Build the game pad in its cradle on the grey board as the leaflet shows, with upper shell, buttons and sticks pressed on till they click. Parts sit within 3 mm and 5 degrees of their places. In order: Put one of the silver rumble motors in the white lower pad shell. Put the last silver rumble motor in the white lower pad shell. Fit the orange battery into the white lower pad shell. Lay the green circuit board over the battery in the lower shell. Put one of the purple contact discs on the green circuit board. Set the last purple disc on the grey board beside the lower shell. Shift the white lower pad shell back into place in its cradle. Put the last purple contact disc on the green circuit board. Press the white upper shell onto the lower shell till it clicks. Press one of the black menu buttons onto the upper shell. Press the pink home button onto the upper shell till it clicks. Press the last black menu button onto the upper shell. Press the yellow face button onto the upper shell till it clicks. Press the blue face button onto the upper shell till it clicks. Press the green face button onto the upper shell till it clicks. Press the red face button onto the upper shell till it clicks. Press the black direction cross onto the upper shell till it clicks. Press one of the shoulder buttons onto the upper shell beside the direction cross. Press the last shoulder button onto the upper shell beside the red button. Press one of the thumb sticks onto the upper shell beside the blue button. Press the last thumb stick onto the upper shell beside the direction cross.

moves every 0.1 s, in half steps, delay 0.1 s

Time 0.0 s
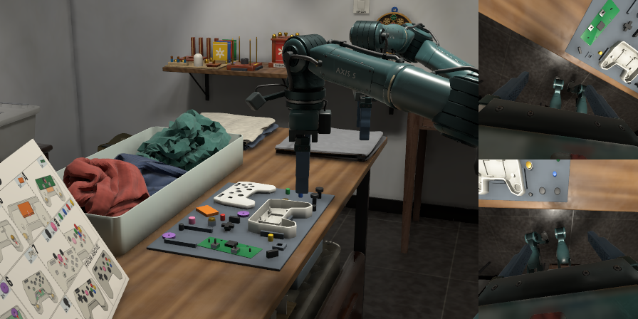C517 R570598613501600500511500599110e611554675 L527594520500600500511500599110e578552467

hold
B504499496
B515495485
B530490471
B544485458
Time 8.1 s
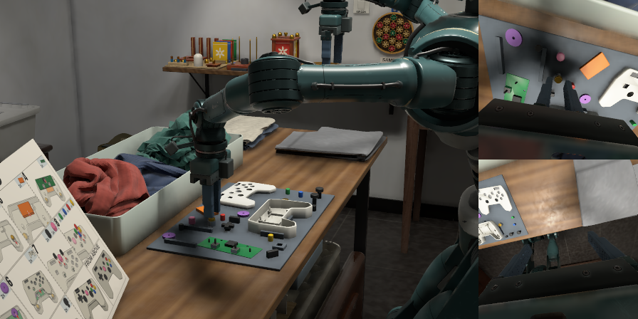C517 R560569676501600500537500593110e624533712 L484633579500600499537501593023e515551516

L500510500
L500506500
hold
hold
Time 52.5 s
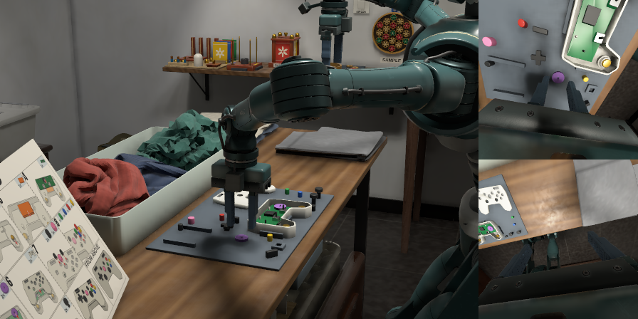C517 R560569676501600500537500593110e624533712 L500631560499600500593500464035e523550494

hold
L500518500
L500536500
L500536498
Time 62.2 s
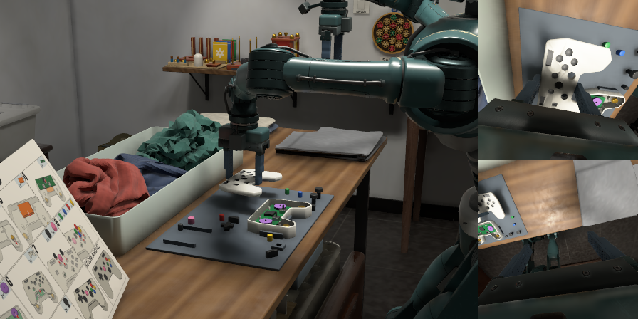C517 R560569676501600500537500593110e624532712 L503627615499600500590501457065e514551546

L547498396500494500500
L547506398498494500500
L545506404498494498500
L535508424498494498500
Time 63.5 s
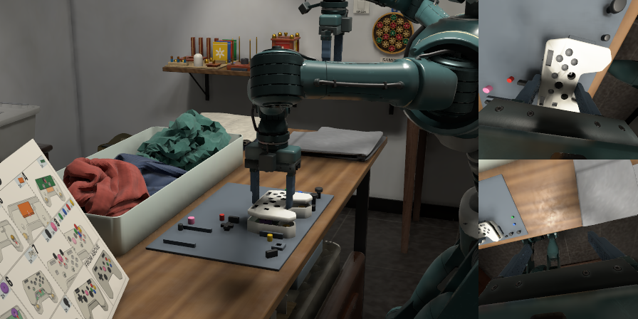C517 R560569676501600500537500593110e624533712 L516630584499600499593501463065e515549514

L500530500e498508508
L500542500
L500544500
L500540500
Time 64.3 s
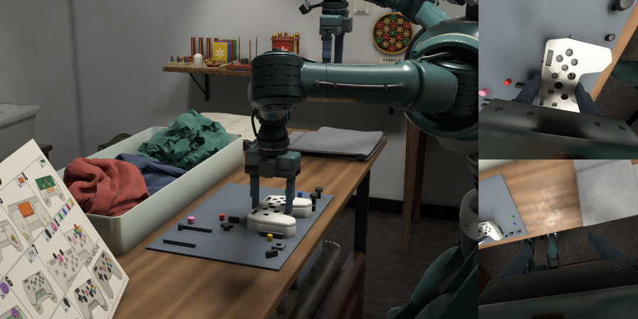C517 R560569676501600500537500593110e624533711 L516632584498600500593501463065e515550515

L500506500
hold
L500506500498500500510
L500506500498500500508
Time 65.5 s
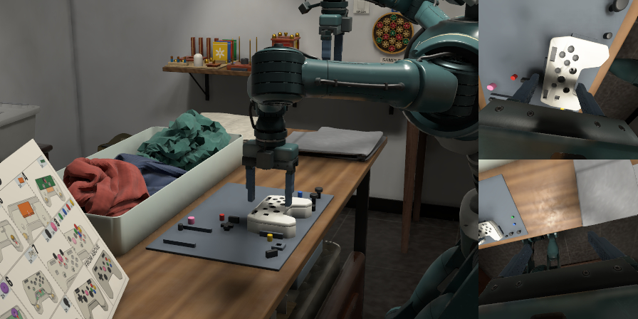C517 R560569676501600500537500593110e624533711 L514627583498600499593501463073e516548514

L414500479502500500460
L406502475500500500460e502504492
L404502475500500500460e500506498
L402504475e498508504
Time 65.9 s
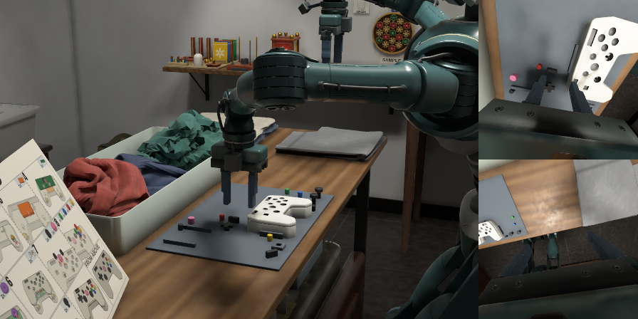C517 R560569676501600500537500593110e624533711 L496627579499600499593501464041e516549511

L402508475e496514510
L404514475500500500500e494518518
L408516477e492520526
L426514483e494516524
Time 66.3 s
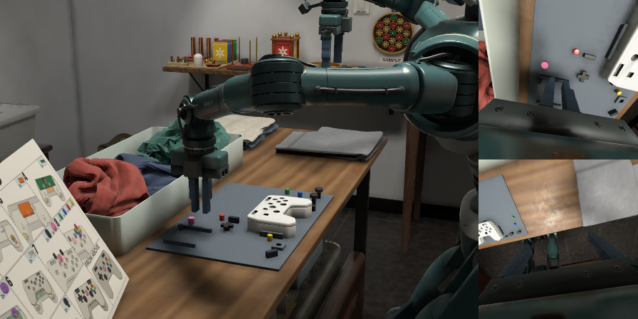C517 R560569676501600500537500593110e624533711 L476629573500600500593500464014e515551513

L450512488
L476506496
L492504498
hold
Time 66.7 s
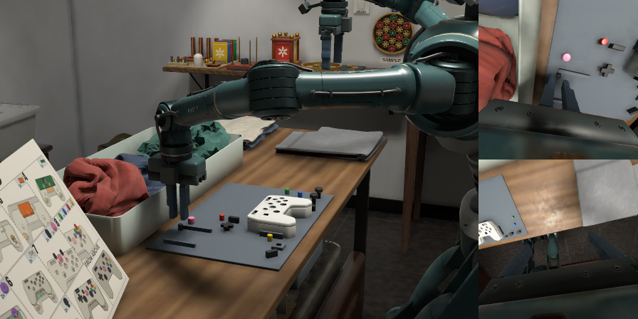C517 R560569676501600500537499593110e624533711 L467631571500600500593500464014e514554517

L500500500
L500502500
L500512500
L500522500
L500524500
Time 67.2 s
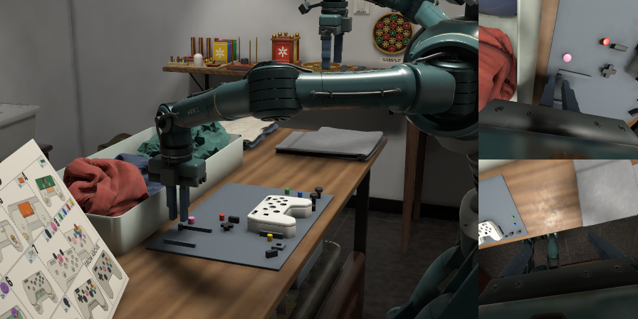C517 R560569676501600500537500593110e624533711 L467633571500600500593500464014e514555517

L500520500
L500514502
L500508502500500500486
hold
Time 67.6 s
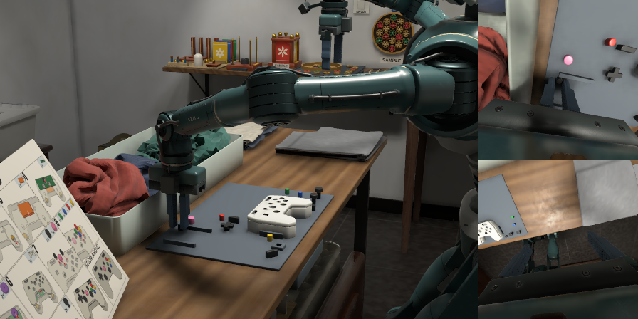C517 R560569676501600500537500593110e624533711 L467636571500600500593500464014e514557518

hold
hold
L500498498
L500484498
L502470500500502500500
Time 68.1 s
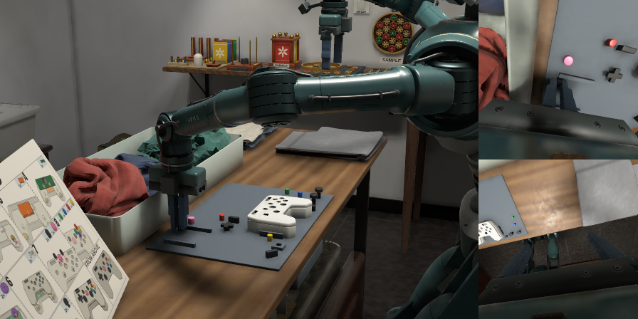C517 R560569676501600500537500593110e624533711 L467636571500600500593500464009e514557518

L522464506500514500500
L546468510500530500500e504472480
L576472515500552500500
L596476521500566500500
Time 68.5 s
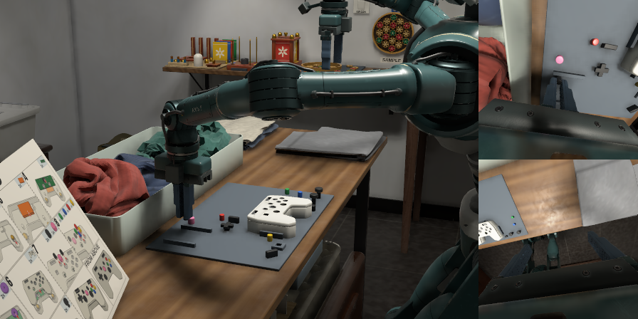C517 R560569676501600500537500593110e624533711 L472630572499600500589500454008e515553515

L608478523500572500500
L608480523500574498500
L610480523500576498500e506480488
L606482523500572498500
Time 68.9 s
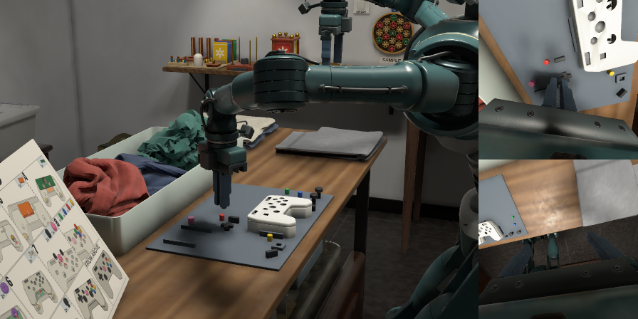C517 R560569676501600500537500593110e624533712 L492625577499600500556501417008e517549509

L582484517500556500500
L554486512500538500500
L526492506500518498500
L508498502
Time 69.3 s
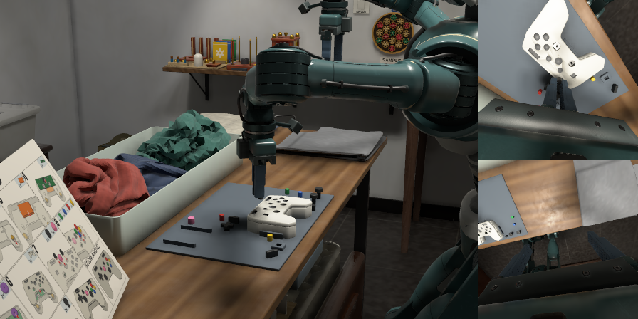C517 R560569676501600500537500593110e624533711 L510622581498600500518501402008e517546509

hold
L500502500500500500500
Re502490502 L500504500e498492504
L502522500
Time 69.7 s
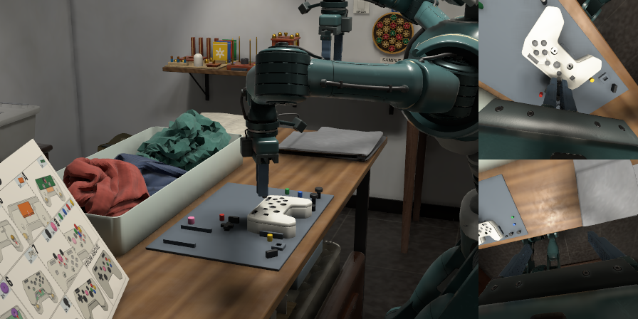C517 R560569676501600500537500593110e624533711 L511622581499600500515500401008e517546509

L500540500
L500540500
L500528500
L500530500
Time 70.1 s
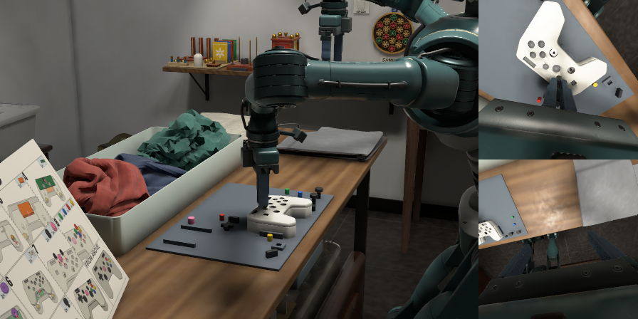C517 R560569676501600500537499593110e624532712 L511628581499600500515500401008e516548510

L500540500
L500534500
L500532500
L500514500
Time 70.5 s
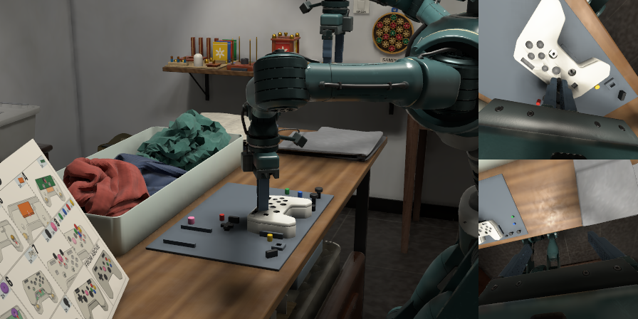C517 R561569676500600500537500593110e624532712 L511630581499600500515500401008e516550511

L500496500
L500492500
hold
L500494500
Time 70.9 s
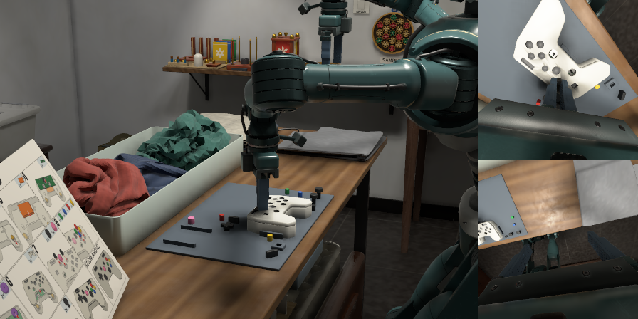C517 R560569676501600500537499593110e624532712 L511629581499600500515500401008e516550510

hold
hold
hold
L500502500
L500506500500500500510
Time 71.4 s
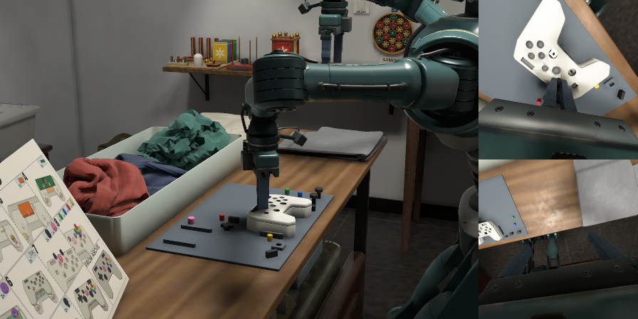C517 R560569676501600500537500593110e624532712 L511629581499600500515500401008e516549510

L500504500500500500508
hold
hold
hold
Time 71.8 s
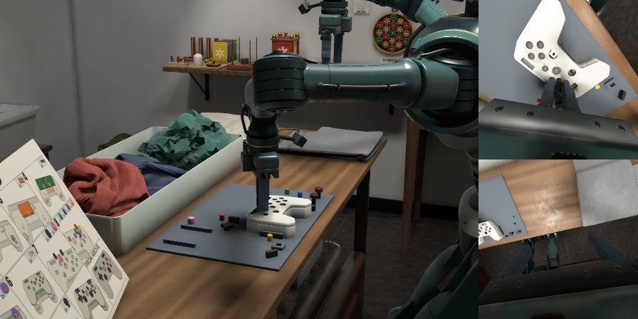C517 R560569676501600500537500593110e624532712 L511629581499600500515500401016e516550510

L500488500
L498476500
L480478500500504500500e502484500
L460492500500508500506
L434502503500512500500
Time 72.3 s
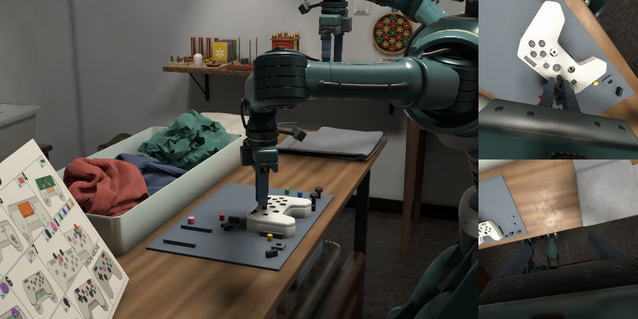C517 R560569676501600500537500593110e624532712 L510626581499600500514501401016e516548510

L416508503500516500500
L408512503500518500500
L406514503500520500500e492512528
L406514503500520500500e490512538
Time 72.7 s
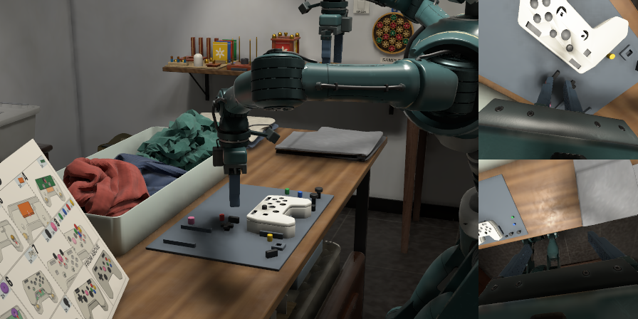C517 R560569676501600500537500593110e624533712 L494627581499600500504500400022e515550513

L408516501500518500500
L428514501500514502500
L452512500500510502500
L478506502
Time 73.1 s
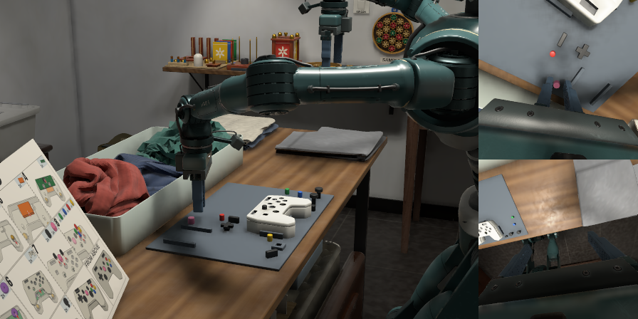C517 R560569676501600500537500593110e624532712 L476630581500600500491500400022e514553521

hold
hold
L500500500
hold
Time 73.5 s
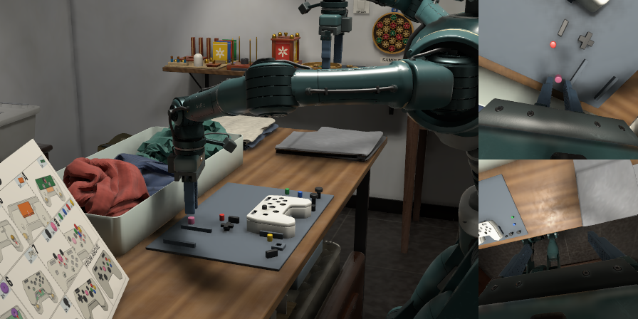C517 R560569676501600500537500593110e624532712 L473631581500600500489500401022e514554522

L500512500
L500524498
L500526498
L500520500
L500512500
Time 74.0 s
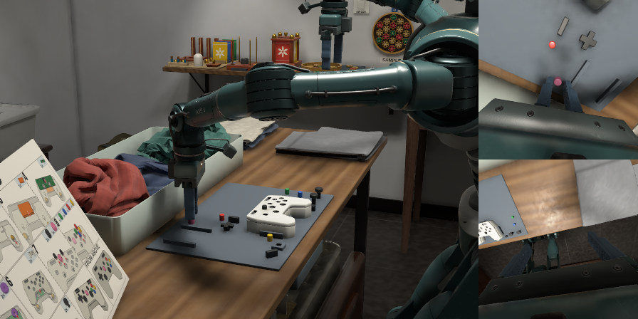C517 R560569676501600500537500593110e624532712 L473635581500600500489500401022e513556523

L500508500
hold
hold
L500500500500500500478
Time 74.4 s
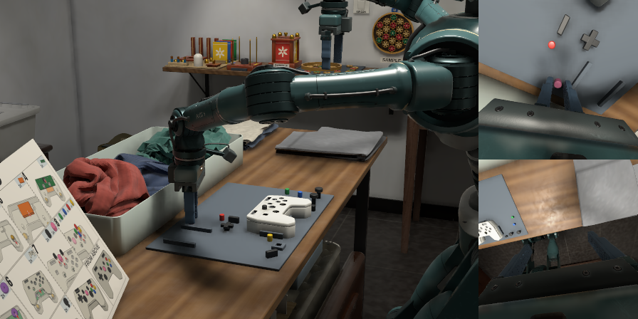C517 R560569676501600500537500593110e624532712 L473637581500600500489500401022e513557523

hold
hold
hold
L500498500
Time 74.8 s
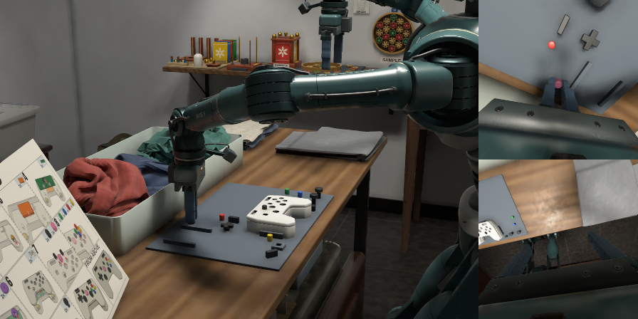C517 R560569676501600500537500593110e624532712 L473637581500600500489500401013e513557523

L500490500
L504480500
L522472502500496500500
Re502500500 L546470502500492500500e504470478
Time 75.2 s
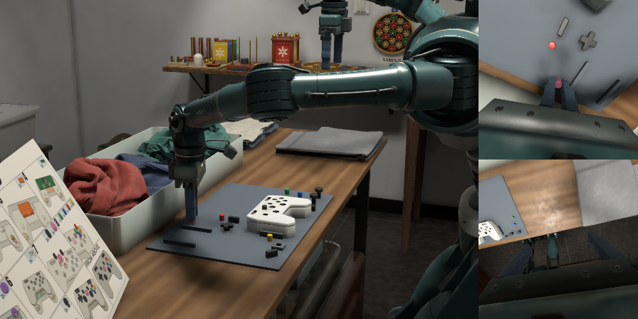C517 R560569676501600500537500593110e624532712 L474634581500600500490500401013e514556523

L574468503500488500500
L596468503500484500500
L608470505500482498500
L610474505500480498500
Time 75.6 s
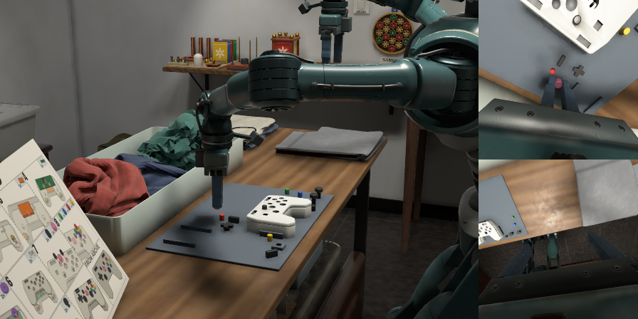C517 R560569676501600500537500593110e624532712 L490627582498600500499500400013e515550516

L608480507498480498500e504480490
L604486505500482500500e504480494
L582498505500486498500
L556504503500490498500
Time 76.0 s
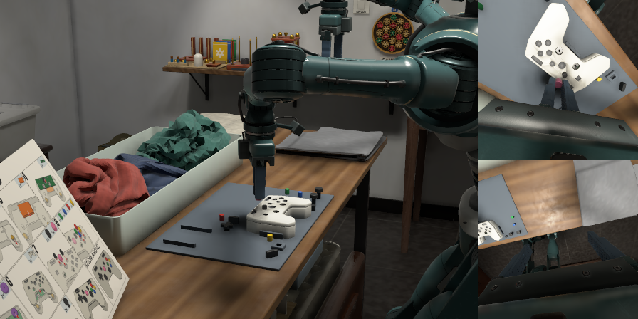C517 R560569676501600500537500593110e624532712 L512624584498600500512501401013e516546513

L526504502
L510502500
hold
hold
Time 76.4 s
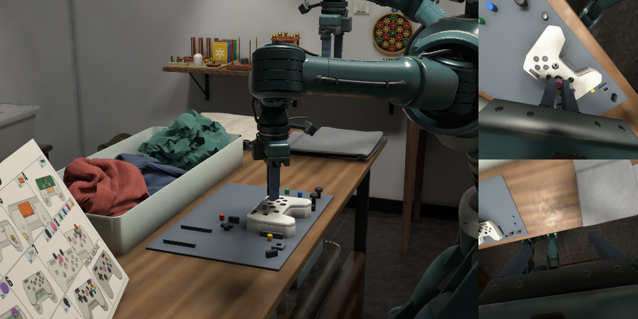C517 R560569676501600500537500593110e624532712 L517624584499600500515500401013e516546513

L498512500
L496524500
L498526500
L498524502
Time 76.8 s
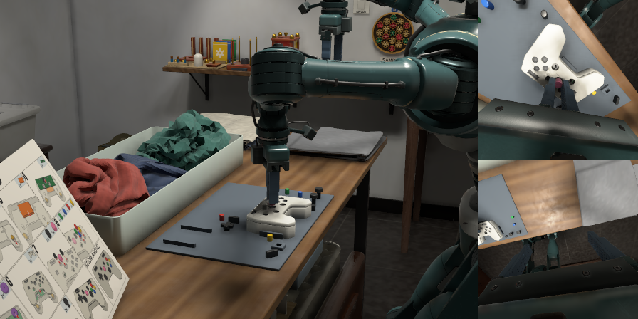C517 R560569676501600500537500593110e624532712 L516627584499600500515500401013e516547513

L500530502
L500536500
L500536500
L500532500
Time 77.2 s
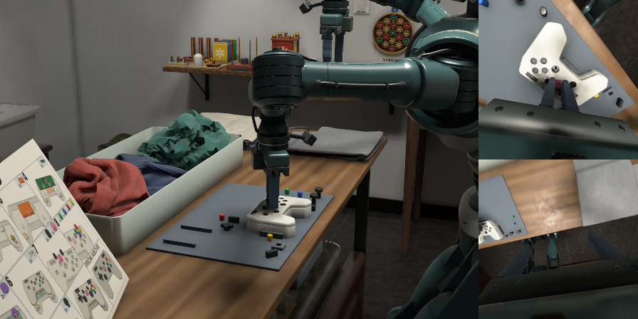C517 R561569676500600500537500593110e624532712 L516630584498600500515500401013e515549514

L500516500
L500498500
L500494500
L500494500
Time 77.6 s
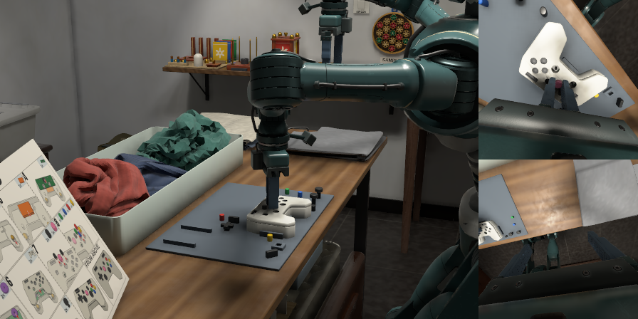C517 R560569676501600500537500593110e624532712 L516630584499600500515500401013e515549514

hold
hold
hold
L500500500
L500502500500500500510
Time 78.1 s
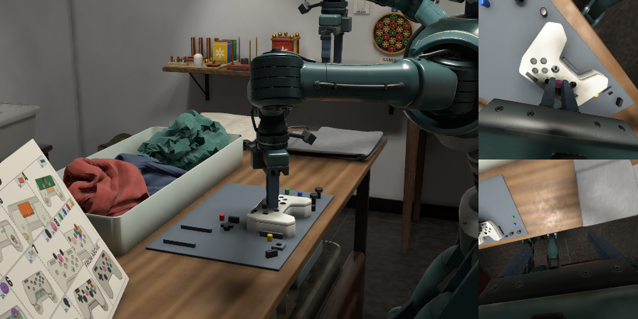C517 R560569676501600500537500593110e624532712 L516629584499600500515500401013e515549514

L500502500500500500507
hold
hold
L500500500
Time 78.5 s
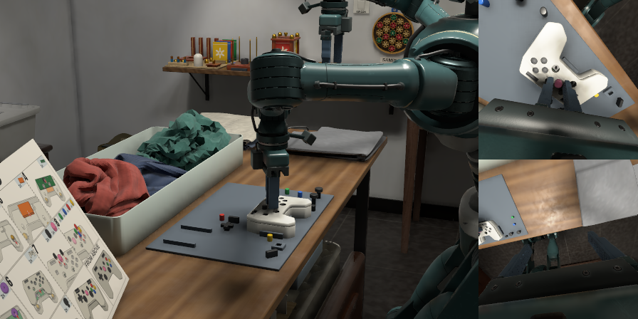C517 R560569676501600500537500593110e624532712 L516629584499600500515500401020e515549514

L500488500e500488500
L502478502500498500500e502484500
L516478510500490500500e500482508
L536488522500480500500e496490524
L556492537500466500500e490498542
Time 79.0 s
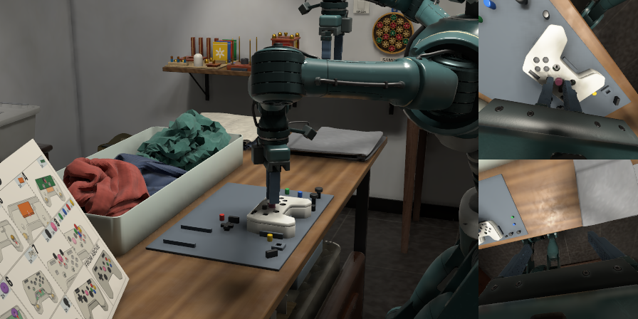C517 R560569676501600500537499593110e624533712 L518626585499600500518500402020e515547514

L572504547500456500500e489506560
L580510553500450500500e491508576
L578514551500452500500
L562512541500462500500
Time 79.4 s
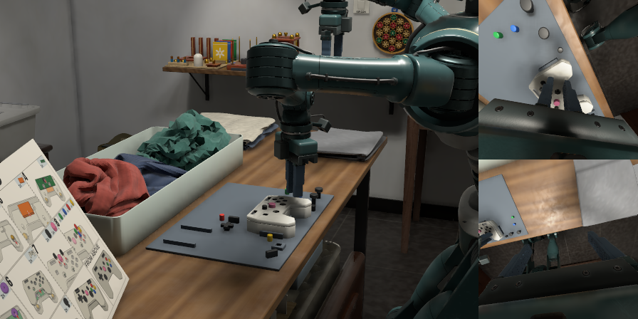C517 R560569676501600500537499593110e624532712 L531626594498600500545501411020e513547526

L542512528500472500500
L520508514
hold
hold
